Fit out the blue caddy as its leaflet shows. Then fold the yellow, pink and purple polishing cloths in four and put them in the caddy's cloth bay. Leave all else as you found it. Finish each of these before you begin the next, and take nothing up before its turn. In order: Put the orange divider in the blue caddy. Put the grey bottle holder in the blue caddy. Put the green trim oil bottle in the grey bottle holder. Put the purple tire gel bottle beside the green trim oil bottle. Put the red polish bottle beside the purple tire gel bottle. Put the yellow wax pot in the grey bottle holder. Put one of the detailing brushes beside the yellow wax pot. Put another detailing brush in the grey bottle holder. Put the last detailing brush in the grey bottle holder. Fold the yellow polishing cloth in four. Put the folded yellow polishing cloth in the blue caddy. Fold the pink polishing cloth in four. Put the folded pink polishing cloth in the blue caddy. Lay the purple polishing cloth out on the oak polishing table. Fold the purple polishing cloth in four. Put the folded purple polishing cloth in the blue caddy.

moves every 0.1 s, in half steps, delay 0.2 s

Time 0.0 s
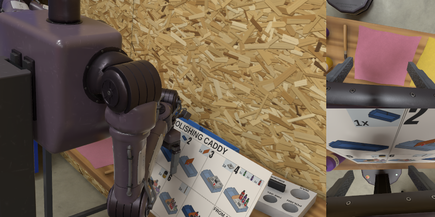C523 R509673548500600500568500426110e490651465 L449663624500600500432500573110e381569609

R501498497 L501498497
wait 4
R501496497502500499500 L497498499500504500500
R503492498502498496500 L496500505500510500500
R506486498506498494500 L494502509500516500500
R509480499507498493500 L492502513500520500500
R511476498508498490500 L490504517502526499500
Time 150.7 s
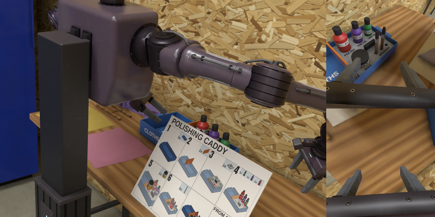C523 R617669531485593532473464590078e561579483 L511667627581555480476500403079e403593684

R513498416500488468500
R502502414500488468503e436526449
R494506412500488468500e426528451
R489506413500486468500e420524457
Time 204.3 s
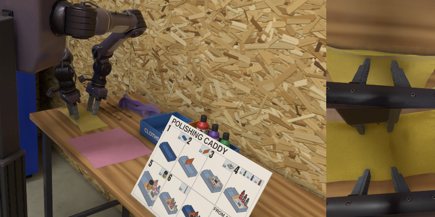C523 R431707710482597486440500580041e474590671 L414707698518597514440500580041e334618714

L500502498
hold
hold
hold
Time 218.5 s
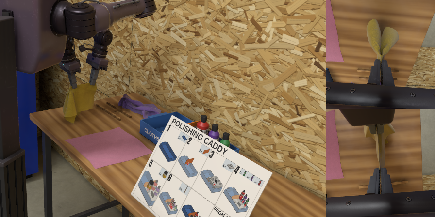C523 R431671710482597486439500579002e482570666 L414672698518598513439501580002e339590724

B498489474
B497482460
L509498492 B496477449
B495473440
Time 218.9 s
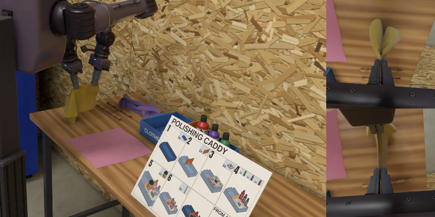C523 R437671706481597486443501582002e490570655 L420672695519597512444501583002e351590724

B494470433
B494469430
B494469429
B494470431
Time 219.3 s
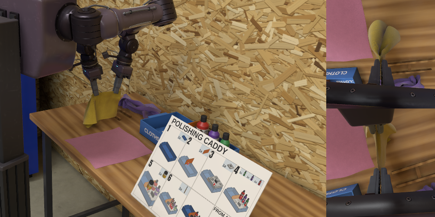C523 R463672688479597490458500591002e503570633 L443672679520598509458501591002e376590721

B494472436
B495475444
B496480454
L494498502 B498486467
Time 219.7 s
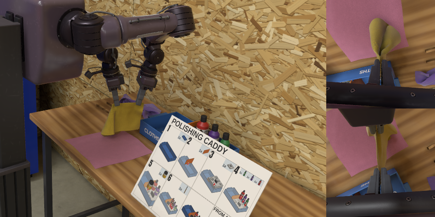C523 R488671660477597495478500598002e516570598 L467672656521598504478500598002e410590711

B499492481
hold
hold
hold
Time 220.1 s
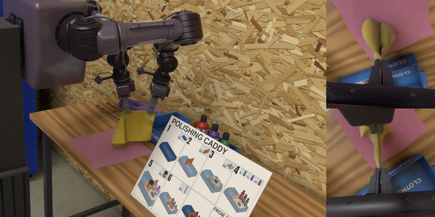C523 R498671643477597498489500599002e519570579 L477671641522598502489500599002e426590703

hold
hold
hold
hold
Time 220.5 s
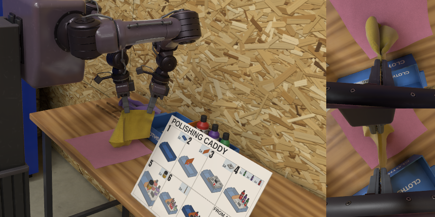C523 R497671645477597497489500599002e519570579 L476672643522598502489501599002e426590703

hold
hold
hold
hold
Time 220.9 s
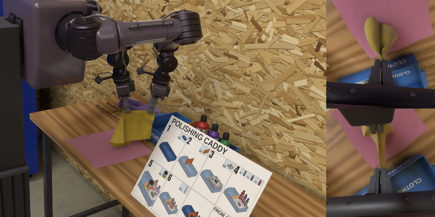C523 R498671644477597497489500599002e519570579 L477671642522598502489500599002e426590703

hold
R499496498500504500500 L498496501500504500500
R499492498502510499500 L500492506502510499500e497480505
R497490500503516497500 L499488511502516499500e493462511
